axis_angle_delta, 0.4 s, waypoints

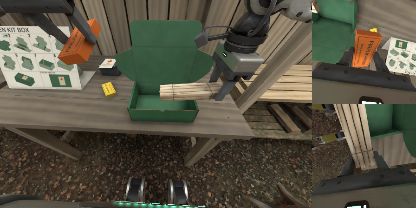R 375 -171 997, -1 0 -100, 100 3 -1, 56. L 385 200 1132, 53 0 -85, 0 100 0, 59. Base. Head 3 48. Camera 118 3 1210, 66 3 -75, 4 -100 0

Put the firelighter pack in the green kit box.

right position: 6.6 8.1 -6.1; rotation: 0.83 -0.46 -0.32 0.4; gripper: 4.6
left position: 0.0 0.0 0.0; gripper: 5.4
base: 0.0 0.0 0.0
